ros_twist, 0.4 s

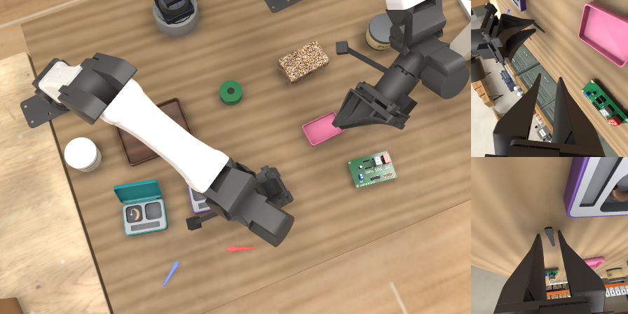R 467 -47 894, -1 49 -87, -100 0 2, 22. L 413 164 980, 34 -78 -53, 23 62 -75, 22. Camera 570 -152 1817, -22 12 -97, 47 88 0

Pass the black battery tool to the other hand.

right_twist: {linear: {x: -0.039, y: -0.116, z: 0.073}, angular: {x: 0.24, y: -0.02, z: -0.06}}
right_gripper: {position: 0.022}
left_twist: {linear: {x: 0.024, y: -0.059, z: -0.014}, angular: {x: 0.13, y: -0.32, z: -0.39}}
left_gripper: {position: 0.022}
